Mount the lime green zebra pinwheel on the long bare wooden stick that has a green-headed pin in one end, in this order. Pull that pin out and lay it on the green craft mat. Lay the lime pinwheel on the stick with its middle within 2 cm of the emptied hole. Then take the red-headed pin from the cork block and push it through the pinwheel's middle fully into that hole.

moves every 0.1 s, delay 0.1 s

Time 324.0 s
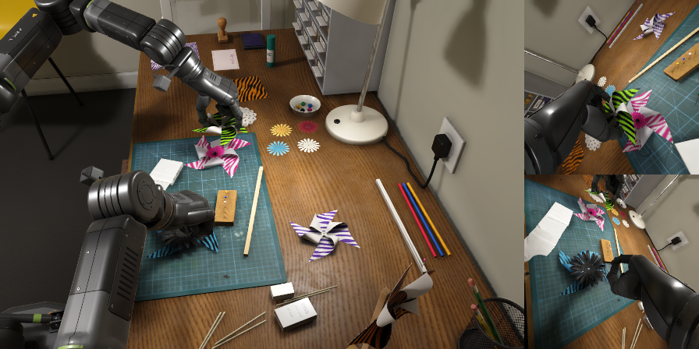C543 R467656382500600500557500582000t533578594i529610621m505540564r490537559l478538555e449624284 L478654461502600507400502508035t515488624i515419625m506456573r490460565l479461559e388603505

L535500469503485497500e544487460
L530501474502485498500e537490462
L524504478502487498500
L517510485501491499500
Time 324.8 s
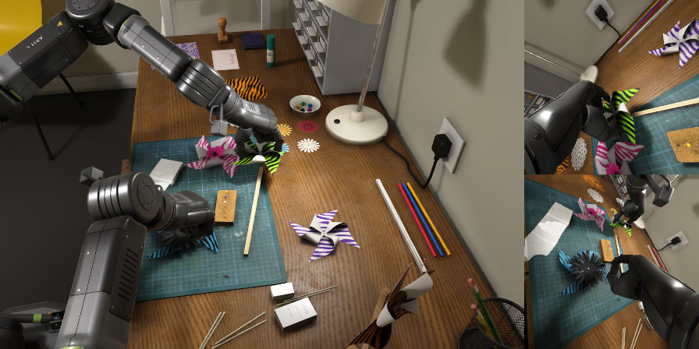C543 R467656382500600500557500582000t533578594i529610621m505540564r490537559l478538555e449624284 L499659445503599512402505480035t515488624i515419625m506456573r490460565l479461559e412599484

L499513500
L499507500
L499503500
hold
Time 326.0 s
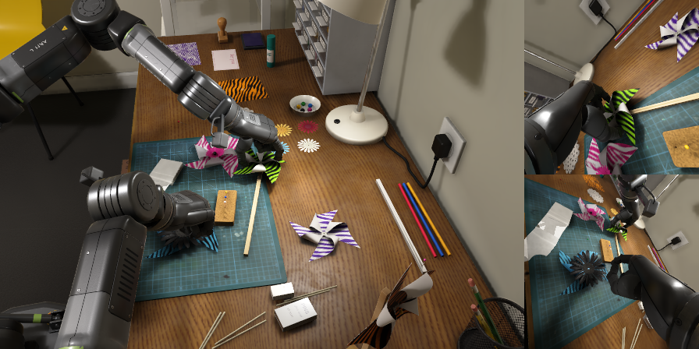C543 R467656382500600500557500582000t533578594i529610621m505540564r490537559l478538555e449624284 L499665445503599512402505480035t515488624i515419625m506456573r490460565l479461559e413602485

hold
hold
L499501500
L499504499
L499506499
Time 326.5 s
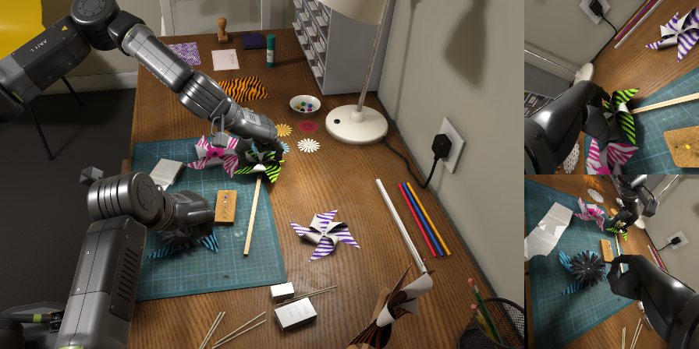C543 R467656382500600500557500582000t533578594i529610621m505540564r490537559l478538555e449624284 L499665445503599512402505480035t515488624i515419625m506456573r490460565l479461559e413602485

L499505499
L499504500e502501498
L499504500e502499497
L499504500e502501498
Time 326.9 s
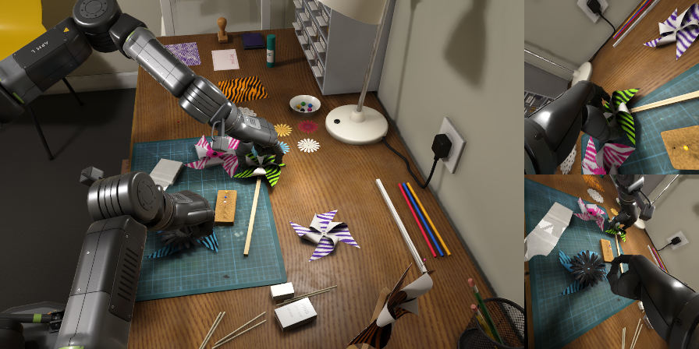C543 R467656382500600500557500582000t533578594i529610621m505540564r490537559l478538555e449624284 L499668445503599512402505480035t515488624i515419625m506456573r490460565l479461559e414603485

L499504500
hold
hold
hold
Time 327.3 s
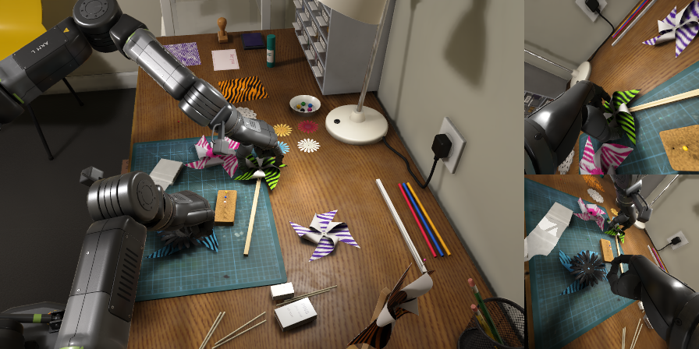C543 R467656382500600500557500582000t533578594i529610621m505540564r490537559l478538555e449624284 L499669445503599512402505480036t515488624i515419625m506456573r490460565l479461559e414603484

hold
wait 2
L500500500
hold
hold
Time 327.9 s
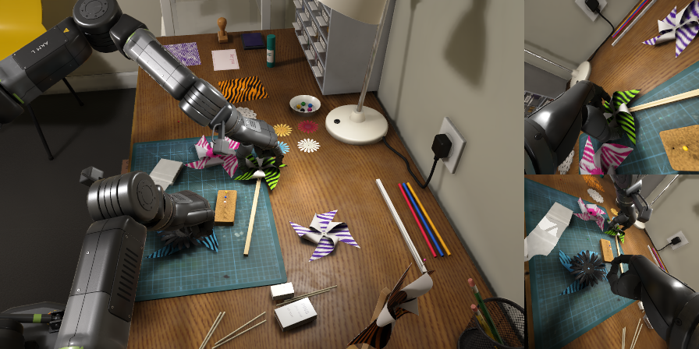C543 R467656382500600500557500582000t533578594i529610621m505540564r490537559l478538555e449624284 L499669445503599512402505480036t515488624i515419625m506456573r490460565l479461559e414603484

hold
Lt501500500i500499500r500500501
Lt500504500i500495500m500500501
Lt500508500i500492500l500500501
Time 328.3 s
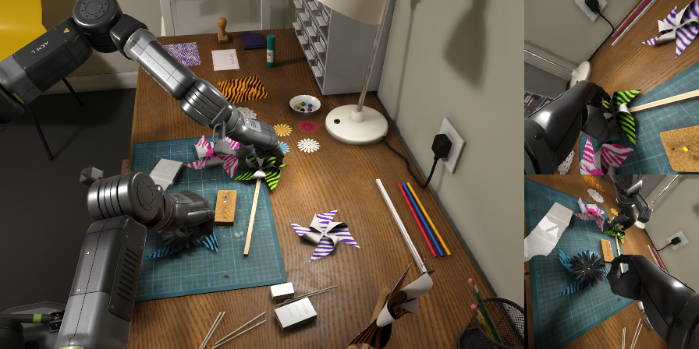C543 R467656382500600500557500582000t533578594i529610621m505540564r490537559l478538555e449624284 L499669445503599512402505480036t515489624i515419625m506456573r490460565l479461559e414603484

Lt500509500i500492500m500500501
Lt500509500
Lt501507500
Lt501506500i500499500
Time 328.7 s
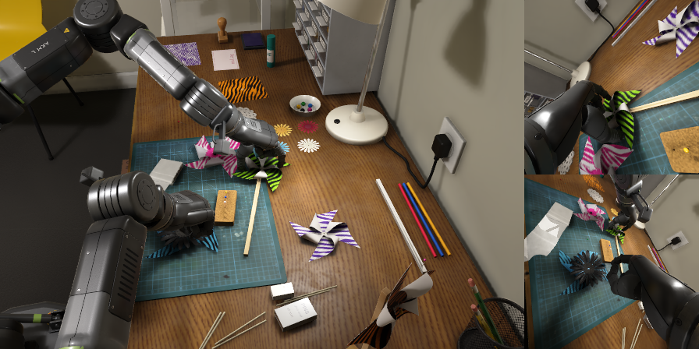C543 R467656382500600500557500582000t533578594i529610621m505540564r490537559l478538555e449624284 L499669445503599512402505480047t514495625i515410626m506456574r490460566l479461560e414603484

hold
Lt501503499
hold
hold
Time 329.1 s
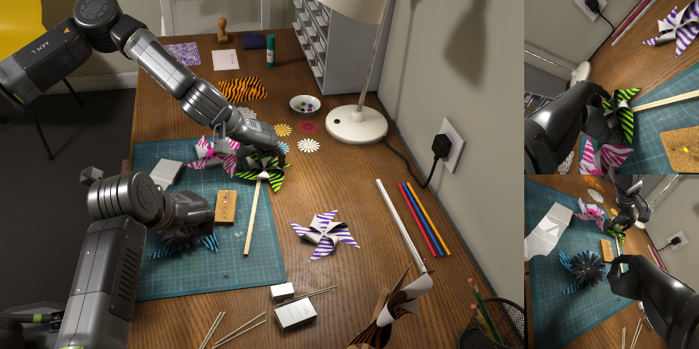C543 R467656382500600500557500582000t533578594i529610621m505540564r490537559l478538555e449624284 L499669445503599512402505480052t515499625i515409626m506456574r490460566l479461560e414603484

Lt501501500
Lt501500500
hold
Lt501499500
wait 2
L500497501497503500500t501499501
L502495501494506501500t501498501
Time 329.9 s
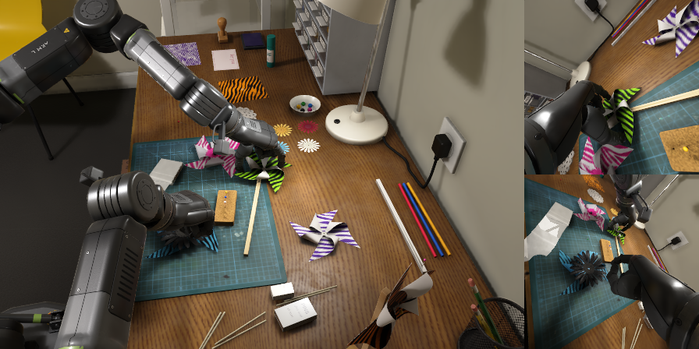C543 R467656382500600500557500582000t533578594i529610621m505540564r490537559l478538555e449624284 L499669445503599512402505480052t515499624i515409626m506456574r490460566l479461560e414603484

L503493501492508502500
L502493500491508503500
L501495500494506502500t499500500
L500497500
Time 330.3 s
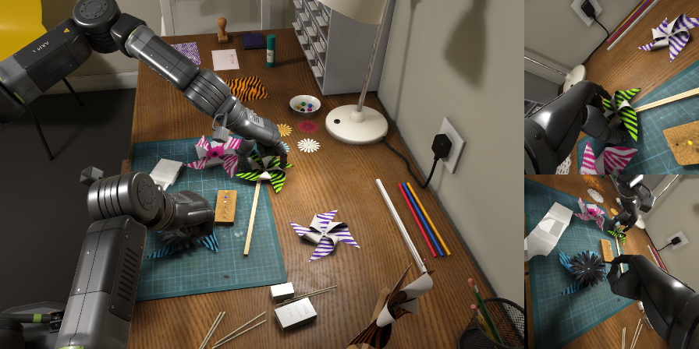C543 R467656382500600500557500582000t533578594i529610621m505540564r490537559l478538555e449624284 L500668444501600503401501489050t516498625i515409626m506456574r490460566l479461560e412605488

hold
hold
hold
hold
L498499500
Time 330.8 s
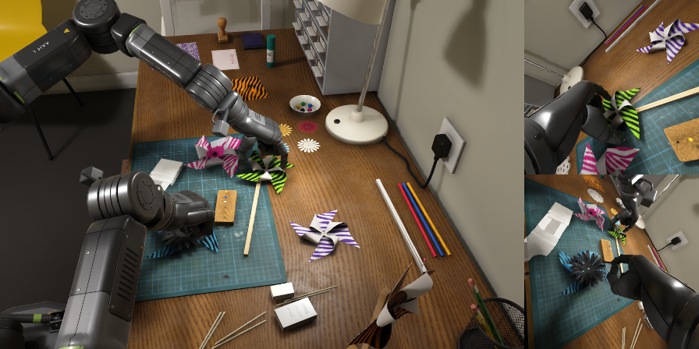C543 R467656382500600500557500582000t533578594i529610621m505540564r490537559l478538555e449624284 L500667444500600500400500491050t515498625i515409626m506456574r490460566l479461560e412606488

hold
hold
hold
L498499500t500497500i500504500
L497499500
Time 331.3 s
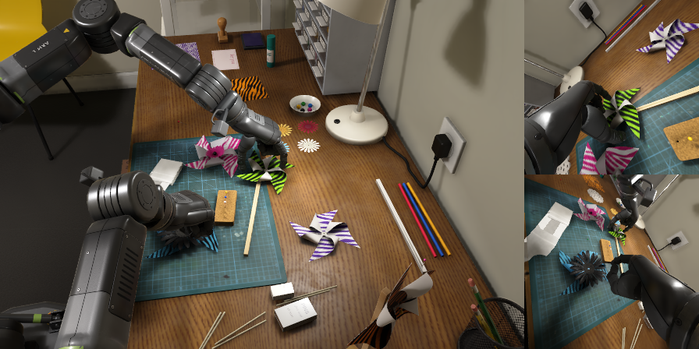C543 R467656382500600500557500582000t533578594i529610621m505540564r490537559l478538555e449624284 L500667444500600500400500491050t515498625i515409626m506456574r490460566l479461560e412606489

L496499500t500497500
L496499500t500499500i500502500
L497499500t501491500i501509500m500500498r500500499l500500498
Lt500501500i501500500m500500501r500500501l500501500
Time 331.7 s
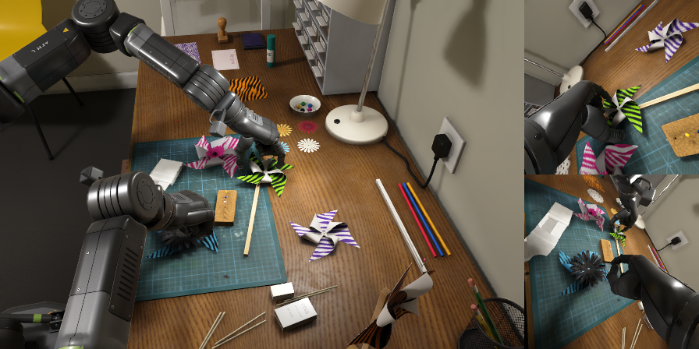C543 R467656382500600500557500582000t533578594i529610621m505540564r490537559l478538555e449624284 L499667444500600500400500491045t515495625i515414626m506456574r490460566l479461560e411606489

Lt500494500i500506500m500500499r500500499l500500499
Lt500503500i500496500m500500501r500500501l500500501
hold
Li500495500
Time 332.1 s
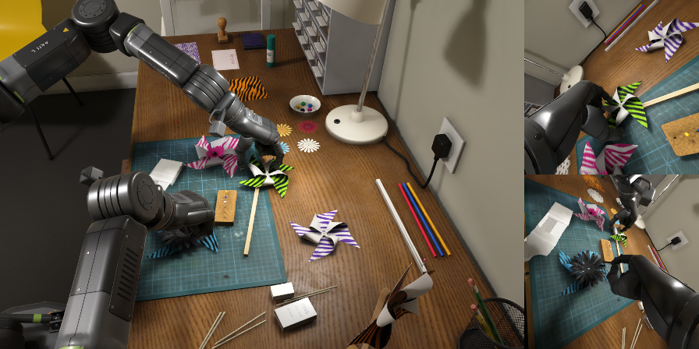C543 R467656382500600500557500582000t533578594i529610621m505540564r490537559l478538555e449624284 L499667444500600500400500491040t515491625i515416626m506456574r491460566l479461559e411606489

hold
hold
hold
hold
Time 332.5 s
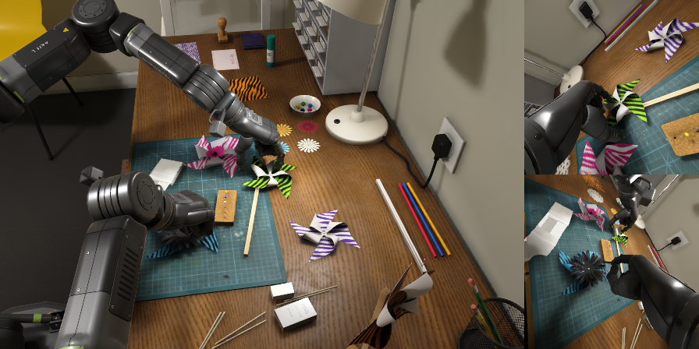C543 R467656382500600500557500582000t533578594i529610621m505540564r490537559l478538555e449624284 L499667444500600500400500491044t516494625i515413626m506457574r491460566l479461560e411606489

hold
hold
hold
L499494500t500505500i500495500
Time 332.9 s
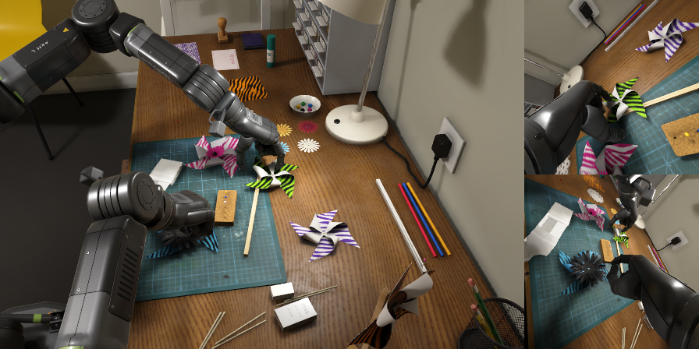C543 R467656382500600500557500582000t533578594i529610621m505540564r490537559l478538555e449624284 L499667444500600500400500491044t516494625i515413626m506456574r491460566l479461560e411606489

L499490500i500494500
L499485499
L500484499500499500500
L504485497500497502500
